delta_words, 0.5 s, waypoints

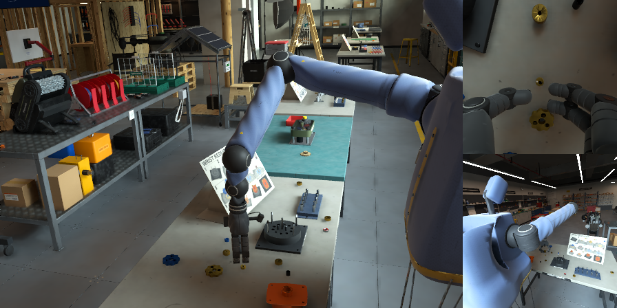R -9 822 1259, 0 100 1, 5 1 -100, 24, tips 0 -24 158, 15 23 160, -15 23 160. Base. Camera 871, -2 33 94, 100 5 0

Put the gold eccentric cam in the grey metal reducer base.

R down 20 ccw 10 close 1t500500500i500500500m500500500 B500501500
